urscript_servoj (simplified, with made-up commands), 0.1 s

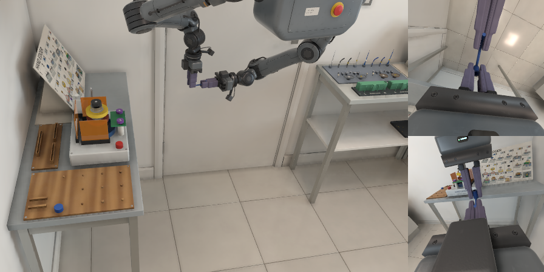R joints 15 -3 -36 43 -61 23 -25, 329 180 931, 0 100 0, 100 0 0, 5. L joints 46 52 -80 111 -74 -34 -128, 329 238 943, 0 0 -100, -100 0 0, 14. Torso joints 618. Base. Camera -1006 815 1777, 71 -35 -61, -39 -92 8
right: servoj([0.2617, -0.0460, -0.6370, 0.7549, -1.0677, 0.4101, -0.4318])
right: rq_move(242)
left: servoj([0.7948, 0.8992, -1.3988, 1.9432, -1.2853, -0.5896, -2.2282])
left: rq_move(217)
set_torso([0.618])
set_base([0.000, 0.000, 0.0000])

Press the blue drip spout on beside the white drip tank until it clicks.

right: servoj([0.2602, -0.0446, -0.6358, 0.7571, -1.0676, 0.4092, -0.4314])
right: rq_move(255)
left: rq_move(108)
